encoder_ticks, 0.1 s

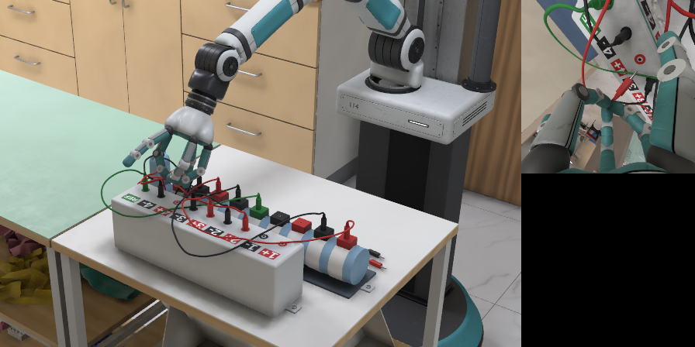R joints 6 40 73 4 32 -98, 850 -73 195, 58 -3 -81, 2 100 -2, 0, tips 0 -7 135, 99 -32 139, 5 6 136, -6 5 136, -99 -32 139. Torso joints 608. Base. Camera 1972 957 1006, -72 -52 -46, -59 81 1
2116,2503,2873,2090,2411,934,0,0,-7,135,99,-32,139,5,6,136,-6,5,136,-99,-32,139,608,0,0,2048

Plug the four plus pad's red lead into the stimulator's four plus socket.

2116,2512,2886,2095,2388,928,0,0,-1,131,99,-32,139,1,1,131,-1,1,132,-99,-32,139,608,0,0,2048
